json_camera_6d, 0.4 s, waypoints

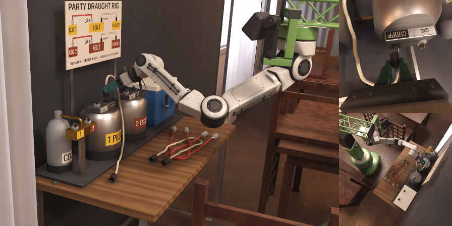R -257 -102 1683, -85 40 35, -26 27 -93, 23. Camera 696, 6 -95 -29
{"arm": {"position": [-0.257, -0.102, 1.683], "rotation": [0.469, 0.875, 0.122, -0.256, 0.267, -0.929], "gripper": 0.023}}

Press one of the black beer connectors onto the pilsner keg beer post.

{"arm": {"position": [-0.257, -0.102, 1.683], "rotation": [0.469, 0.875, 0.122, -0.256, 0.267, -0.929], "gripper": 0.000}}
